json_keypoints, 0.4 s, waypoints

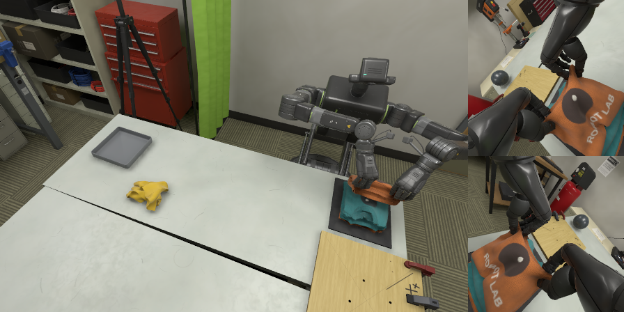R 561 80 183, -5 0 -100, 88 47 -4, 7, tips 16 32 124, 21 53 126, 4 54 126, -13 49 122, -28 49 109. L 566 200 182, -6 0 -100, -85 53 5, 3, tips 17 -34 125, 21 -53 126, 2 -50 126, -13 -47 122, -28 -49 109. Base. Camera 1356 -200 1026, -65 -21 -73, -34 94 2
{"right": {"points": [566.7, 79.4, 302.4, 549.3, 73.7, 183.1, 572.9, 86.1, 182.0], "thumb": [15.8, 32.0, 124.5], "index": [21.2, 53.1, 126.4], "middle": [4.5, 54.3, 125.9], "ring": [-13.2, 49.3, 122.0], "little": [-28.0, 48.5, 109.0]}, "left": {"points": [572.5, 200.1, 301.5, 556.2, 206.0, 182.2, 575.5, 193.8, 181.2], "thumb": [17.3, -33.6, 125.0], "index": [21.2, -53.2, 126.4], "middle": [1.6, -49.7, 126.1], "ring": [-12.7, -47.1, 122.0], "little": [-27.6, -48.8, 109.4]}, "base": [0.0, 0.0, 0.000]}

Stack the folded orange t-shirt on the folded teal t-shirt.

{"right": {"points": [584.8, 77.3, 271.3, 569.2, 72.5, 152.0, 586.9, 81.8, 151.0], "thumb": [19.3, 65.8, 109.6], "index": [19.0, 30.8, 116.0], "middle": [4.9, 43.4, 120.5], "ring": [-12.7, 47.3, 121.1], "little": [-27.9, 48.5, 109.0]}, "left": {"points": [590.2, 200.6, 269.9, 573.6, 206.1, 150.8, 590.5, 195.4, 149.6], "thumb": [19.5, -68.9, 109.0], "index": [19.1, -31.6, 116.4], "middle": [4.7, -38.7, 120.2], "ring": [-12.2, -46.8, 122.0], "little": [-27.1, -49.4, 109.4]}}
